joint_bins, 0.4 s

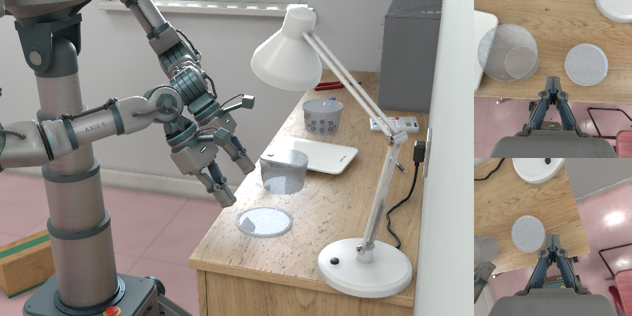R joints 19 38 -39 110 22 -73 63, 496 -212 321, 53 6 -85, -25 -94 -22, 0. L joints 30 9 -64 95 -2 -85 65, 479 -22 302, 59 2 -81, 2 -100 -1, 0. Torso joints 476. Camera 833 -1141 848, -29 86 -41, 95 31 -2

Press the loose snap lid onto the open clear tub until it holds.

142 116 103 91 104 153 91 0 141 116 130 81 136 158 123 0 128
